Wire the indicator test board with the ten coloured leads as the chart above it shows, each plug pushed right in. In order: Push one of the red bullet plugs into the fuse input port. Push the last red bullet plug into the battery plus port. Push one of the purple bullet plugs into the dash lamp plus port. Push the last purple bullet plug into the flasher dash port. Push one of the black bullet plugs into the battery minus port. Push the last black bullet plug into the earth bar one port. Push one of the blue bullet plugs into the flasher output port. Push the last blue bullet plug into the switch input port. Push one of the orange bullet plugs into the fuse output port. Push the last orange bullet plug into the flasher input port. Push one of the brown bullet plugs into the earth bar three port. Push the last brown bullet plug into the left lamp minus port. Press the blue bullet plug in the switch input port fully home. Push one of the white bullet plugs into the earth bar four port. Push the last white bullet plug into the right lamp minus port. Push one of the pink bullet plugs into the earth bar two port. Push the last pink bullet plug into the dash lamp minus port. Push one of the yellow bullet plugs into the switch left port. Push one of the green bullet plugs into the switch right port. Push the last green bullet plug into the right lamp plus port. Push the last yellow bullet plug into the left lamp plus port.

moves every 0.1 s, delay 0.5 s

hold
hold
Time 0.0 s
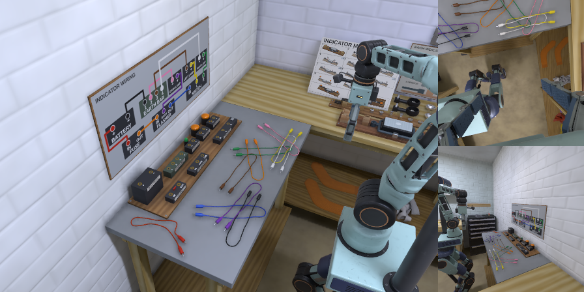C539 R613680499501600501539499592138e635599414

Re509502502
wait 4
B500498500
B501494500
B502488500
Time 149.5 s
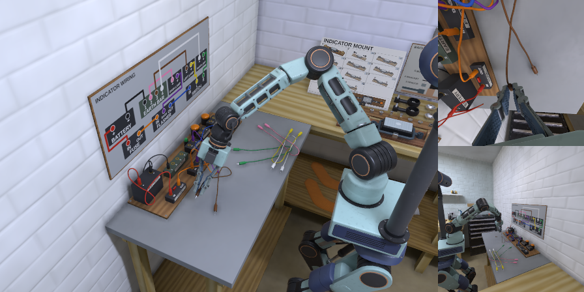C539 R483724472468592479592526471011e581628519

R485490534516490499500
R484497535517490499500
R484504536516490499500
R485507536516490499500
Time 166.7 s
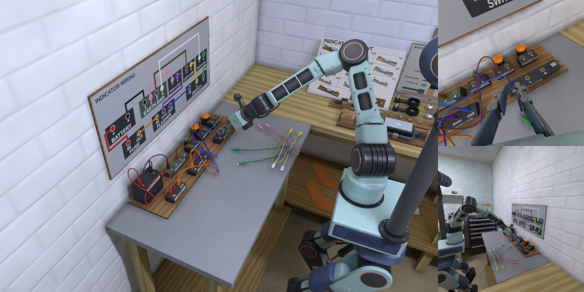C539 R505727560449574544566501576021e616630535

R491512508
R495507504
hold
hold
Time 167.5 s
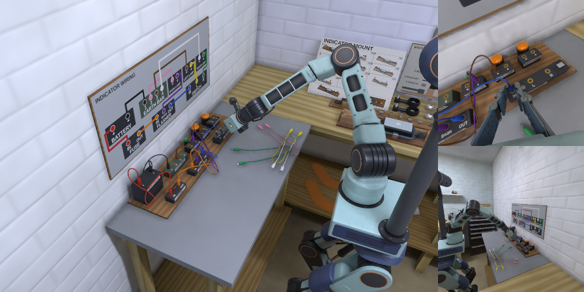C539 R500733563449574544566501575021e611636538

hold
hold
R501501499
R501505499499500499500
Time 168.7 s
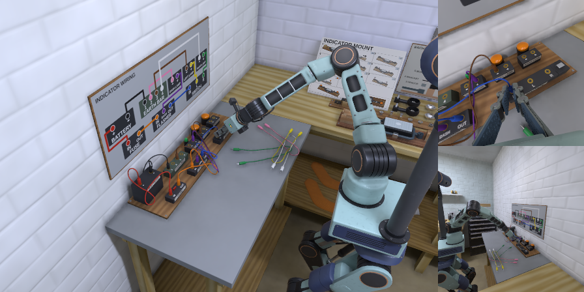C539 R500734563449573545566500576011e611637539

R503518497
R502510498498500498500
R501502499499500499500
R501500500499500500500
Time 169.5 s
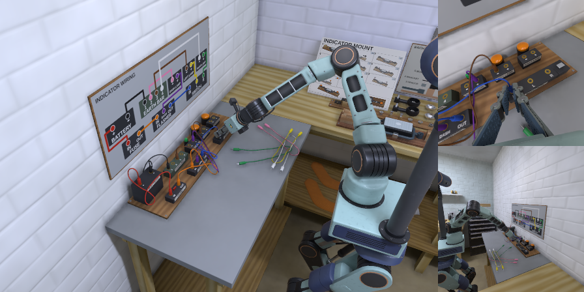C539 R500734563449573545565500576011e611636538

R501500500499500500500e502502502
hold
R499499500
R502497498
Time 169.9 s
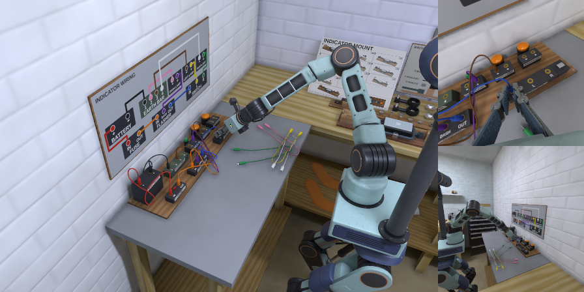C539 R500734563449573545566500575011e611636538

R505493496
R508486492
R511479490499501500500e512481488
R512473489494505499500e512476483
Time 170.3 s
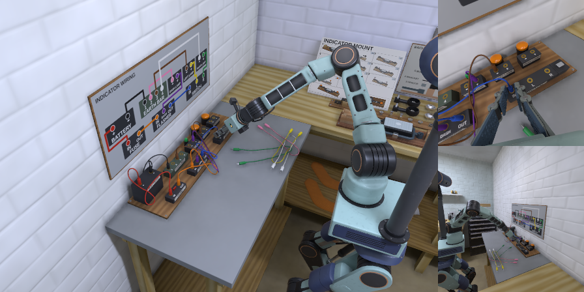C539 R501733563449574544566501575020e611636539

R511468491488509498508e510476481
R507465492485511497500e509482485
R506465493484512497500e508491493
R508467492484512497500e509496497
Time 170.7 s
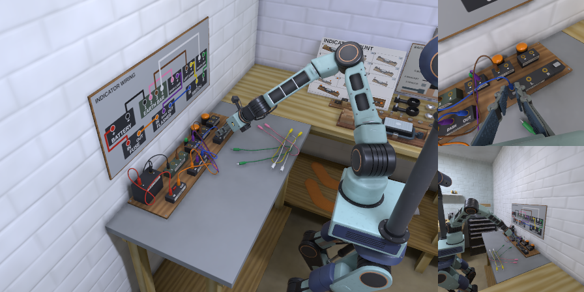C539 R504728560449574544566501575020e615631535

R512470490484511497500
R519480486484511497500
R525493484484511497500
R527504484484512497500
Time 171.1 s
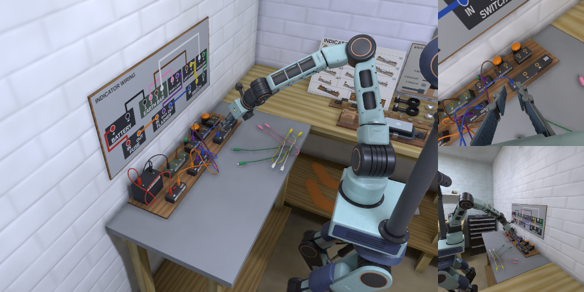C539 R508714557458584535577512563028e619623529

R527510485483512497500
R526514485483511496500
R527515485484511496500
R527515485484512497500
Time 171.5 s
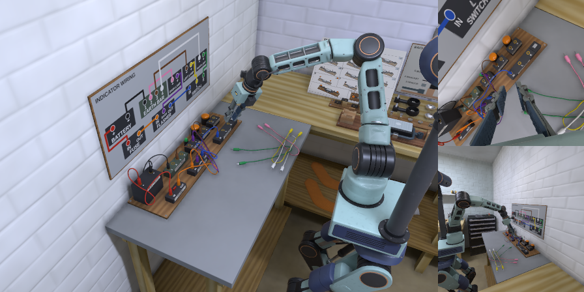C539 R516705551467592521587521545028e625622528

R527514486484512497500
R526514486484511497500
R526515486484511496500
R526516486484511496500
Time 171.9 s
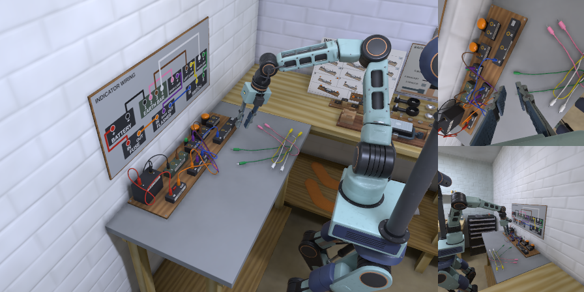C539 R529711544475597501595524521028e632625530

R526517486484511497500
R525518487484511497500
R524520488484512497500
R522523489485511497500e516516505
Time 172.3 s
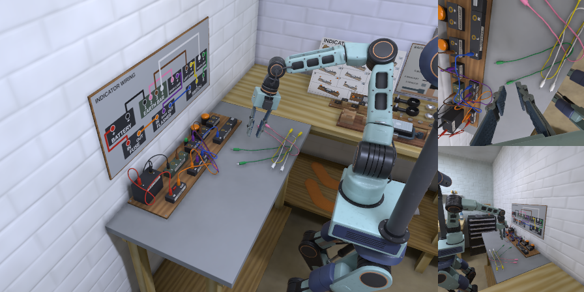C539 R541717538478596482598522499028e640630533

R521525490485511496500
R517524492484511496500e514525509
R513521494484511497500e517536512
R509514497488509497500e514531509
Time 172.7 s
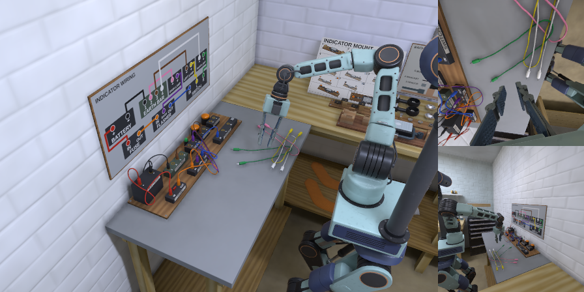C539 R550724533478591466597516480028e649637535

R506509499492506498500e507518505
R502504499496503499500
hold
hold
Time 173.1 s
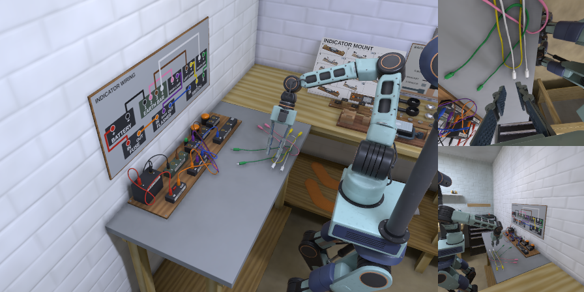C539 R558734529475583450592505461028e655648539

R500508499500503500495
R499515498500505500500
R500516498
R500513499
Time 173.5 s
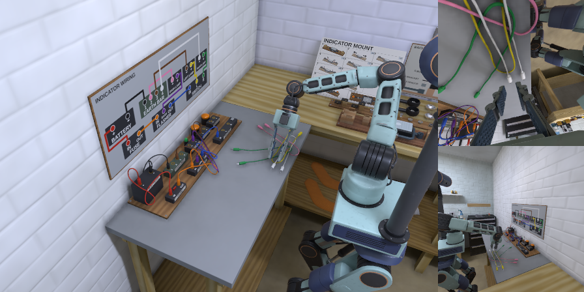C539 R559736529473579445590500456028e657653540

R500510500
R500506500
hold
hold
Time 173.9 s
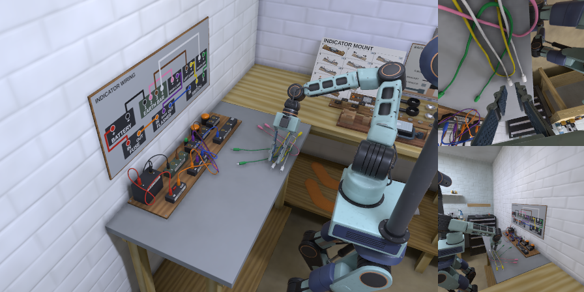C539 R559742528471579446588500452023e658655541

R500500501501500499477
hold
R499500500500500500500
hold
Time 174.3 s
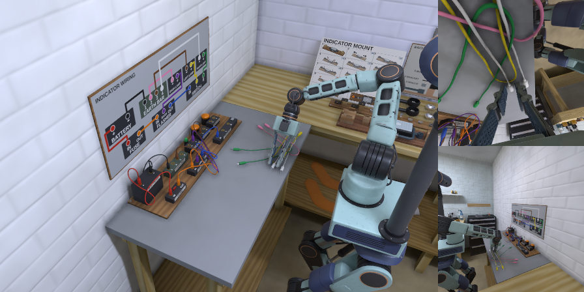C539 R559744528471579446588500452023e658657541

R500500500
hold
hold
hold
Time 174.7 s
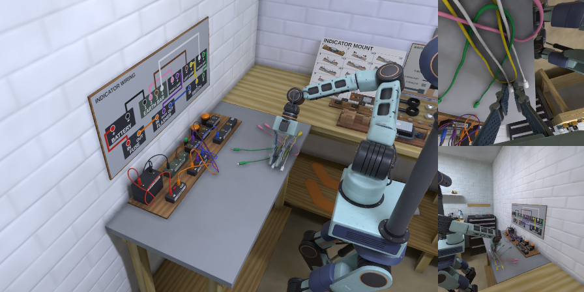C539 R559744528471579446588499452011e658656541

R499494499
R497486496
R493475490503498499500
R488468483506494498500
R480472472507492498500
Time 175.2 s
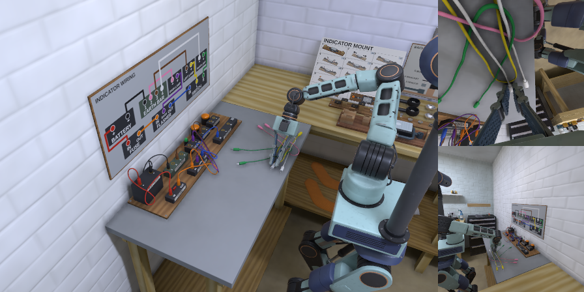C539 R559744528471579446588499452011e658656541

R473480463508491498500
R469491458508491498500e459472497
R469500457508492498500
R468502456508492498500
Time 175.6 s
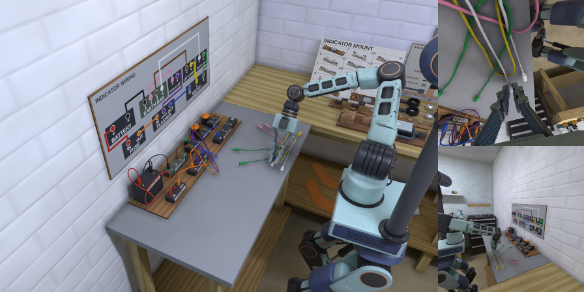C539 R557735524474582449589500455011e655648539

R470496461508491498500
R480480481509491498500
R493464503509492498500
R504456519508492498500
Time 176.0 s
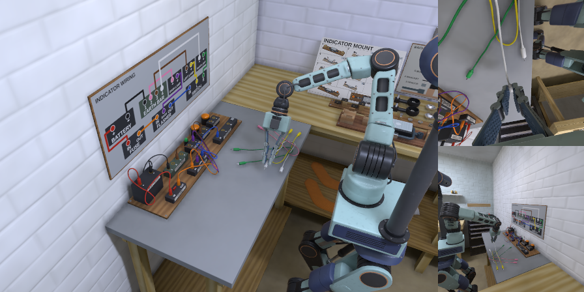C539 R544730507484589457595502468011e638636538

R509457527508491498500
R512459530508491497500e510485486
R513460530508491497500e508485485
R513459530508491497500
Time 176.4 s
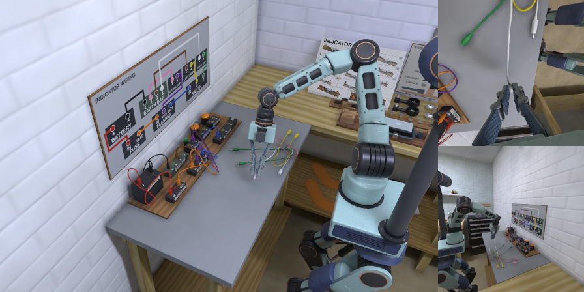C539 R536722498492595469598502480011e624627532

R513459531509491497500
R513460531509491497500
R513460531509491497500
R513460532509491497500
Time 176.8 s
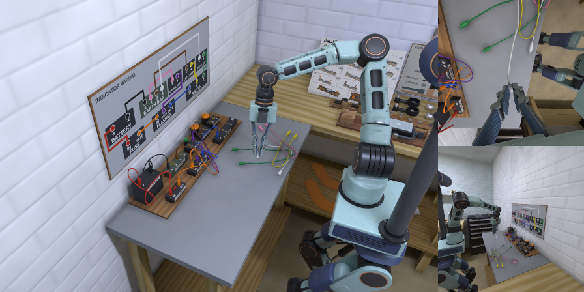C539 R539706508497598478600501492011e628620526

R513460532509491497500
R514461532510491497500
R514461533510491497500
R514462533509492497500e499492490
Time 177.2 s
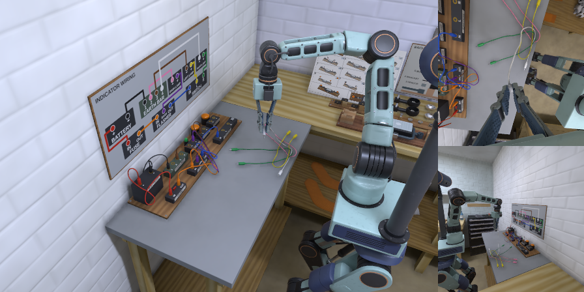C539 R545686523503600493600497507011e631616522

R514463533509492497500
R515464533510491497500
R515463534510491497500e498490487
R514463534510492497500e497488482
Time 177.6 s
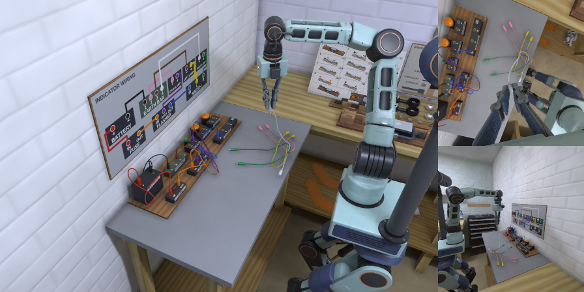C539 R550671535506600506598493518011e632614518

R514463533510492497500e496487480
R515462534510491497500e496488481
R514463534510491497500e496493489
R514464533510492497500
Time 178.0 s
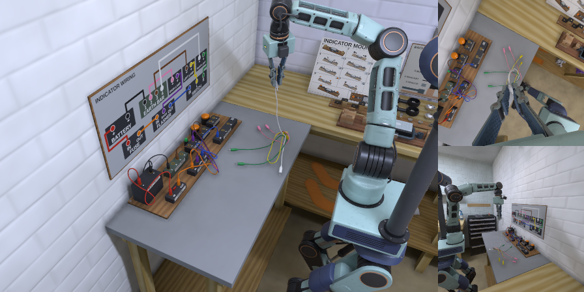C539 R557653551508597521594485530011e632610514

R514464533510491497500
R513468529510491497500
R511474524510492498500
R507482516508494498500
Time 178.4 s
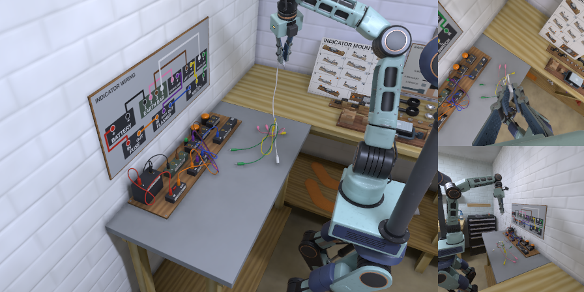C539 R563636565508593535589477539011e630606507

R504489510506495498500
R501495505
hold
hold
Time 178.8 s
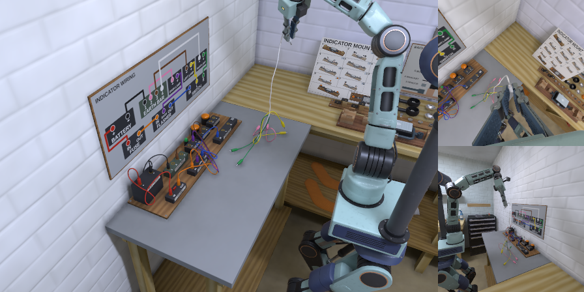C539 R568623578506587548582468547011e630606507

hold
hold
hold
hold
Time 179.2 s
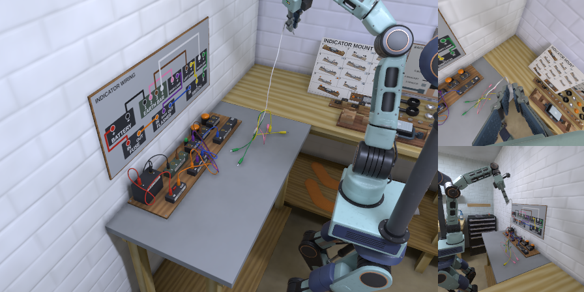C539 R569620580505585553580464549011e631606506

hold
hold
hold
hold
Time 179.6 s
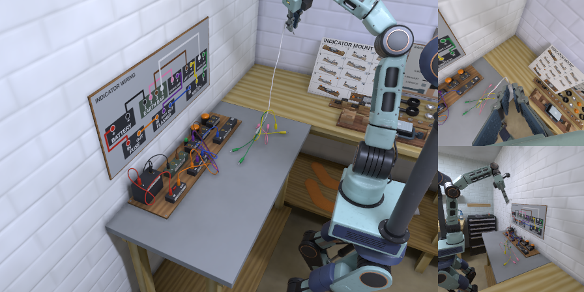C539 R569620580505585553580464549011e631606506

hold
hold
hold
hold
